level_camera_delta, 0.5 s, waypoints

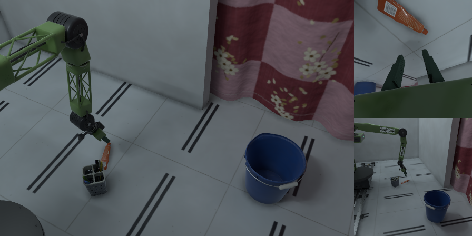R -386 1472 1173, 29 93 25, -64 0 77, 43. Base. Camera 1615, 0 74 67, 100 0 0

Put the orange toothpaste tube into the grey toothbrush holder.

R495518513502559529504 B500500500
